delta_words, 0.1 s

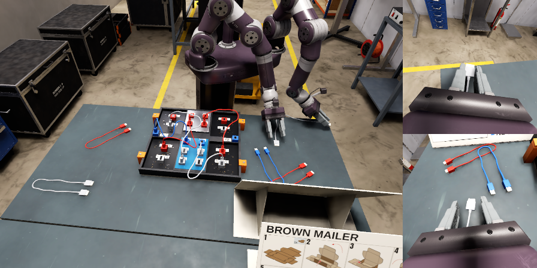R 344 794 829, 14 64 -76, -99 1 -17, 50. L 604 796 926, 73 57 -37, -41 -7 -91, 23. Base. Camera 837, 0 69 72, 100 0 0

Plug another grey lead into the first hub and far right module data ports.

R down 2 near 1 cw 2 close 4 L right 0 close 10 B500500500
